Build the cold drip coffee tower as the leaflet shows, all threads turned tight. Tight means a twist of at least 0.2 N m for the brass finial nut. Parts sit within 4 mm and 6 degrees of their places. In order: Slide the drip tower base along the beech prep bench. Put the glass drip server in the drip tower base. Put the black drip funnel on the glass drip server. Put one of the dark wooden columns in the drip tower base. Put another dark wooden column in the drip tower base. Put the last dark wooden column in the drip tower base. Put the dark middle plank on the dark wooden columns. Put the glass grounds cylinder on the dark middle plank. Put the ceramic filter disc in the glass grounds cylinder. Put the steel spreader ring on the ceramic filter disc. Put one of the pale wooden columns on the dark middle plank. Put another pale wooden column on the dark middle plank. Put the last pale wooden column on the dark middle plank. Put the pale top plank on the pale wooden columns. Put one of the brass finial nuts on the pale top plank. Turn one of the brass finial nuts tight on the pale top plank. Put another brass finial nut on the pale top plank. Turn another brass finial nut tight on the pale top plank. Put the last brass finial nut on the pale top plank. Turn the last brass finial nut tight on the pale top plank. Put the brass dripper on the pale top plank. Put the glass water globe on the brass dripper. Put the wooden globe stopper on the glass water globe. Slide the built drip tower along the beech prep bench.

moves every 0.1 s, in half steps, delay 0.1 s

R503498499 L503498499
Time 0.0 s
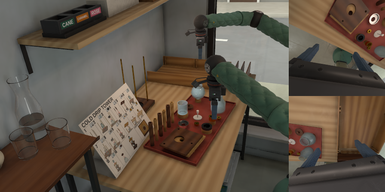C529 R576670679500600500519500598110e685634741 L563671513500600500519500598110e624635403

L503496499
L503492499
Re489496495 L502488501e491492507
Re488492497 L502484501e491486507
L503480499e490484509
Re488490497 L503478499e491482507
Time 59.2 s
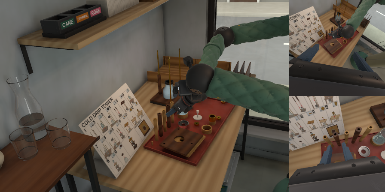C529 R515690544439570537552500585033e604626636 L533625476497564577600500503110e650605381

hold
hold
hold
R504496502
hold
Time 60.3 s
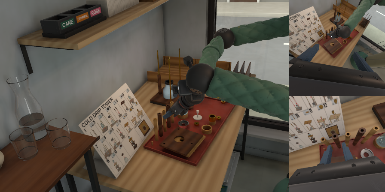C529 R508698548440571537552500585033e604630635 L533625475497564577600500503110e650605381

R461544527
R469534522
R481522514
R492508508
hold
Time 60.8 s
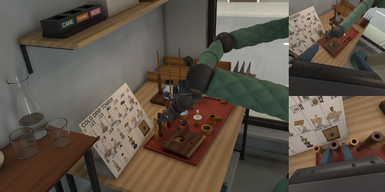C529 R501706552440571536552500585033e605634634 L533625475497564577600500503110e650605381

hold
R503496503500500500481
hold
hold
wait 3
R504474502500500500490
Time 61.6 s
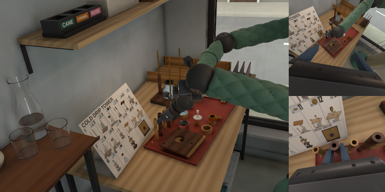C529 R501706553440571536552500585021e605634634 L533625475497564577600500503110e650605381

R502452501
R497440507e497484492
R491442516e498490495
R483432532
R477418547
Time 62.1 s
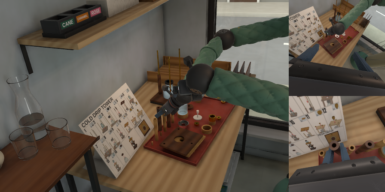C529 R499695555440571536552500585021e604627638 L533625475497564577600500503110e650606381

R475408561
R478404569
R487406573500502500500
R496406572
R504406575500504500500
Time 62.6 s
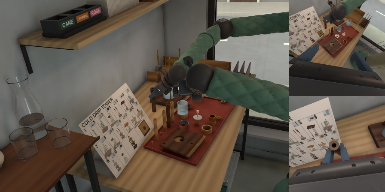C529 R494674569440571537552500585021e605616649 L533625476497564577600500503110e650606381

R510408575e510468543
R517412579500504500500
R524414579500504500500
R530416579502504501500
R536416582500504500500
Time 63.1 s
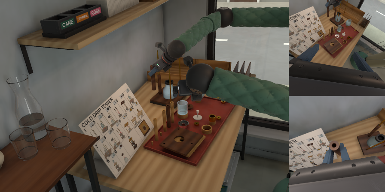C529 R497649591441571539555500584021e612601670 L533625476497564577600500503110e650606381

R541422579500504500500
R545420581500504500500
R546422582500504500500
R550426583501504498500
R551430581
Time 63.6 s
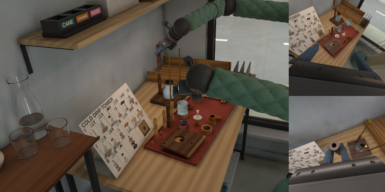C529 R508629611442571540557500582021e622591690 L533625476497564577600500503110e650606381

R553434580500504500500e538486555
R550448573
R542468561
R528490537
R514508519
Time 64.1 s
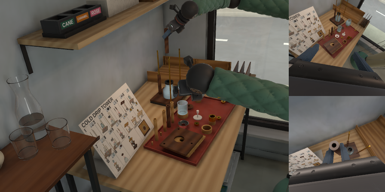C529 R519617629443571541559500581021e633588704 L533625476497564577600500503110e650606381

R506510507
R504504502
hold
hold
hold
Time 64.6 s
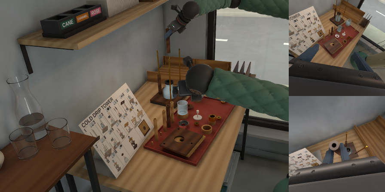C529 R520619630443571542559500581021e634588705 L533625475497564577600500503110e650606381

hold
hold
hold
hold
hold
R503514503
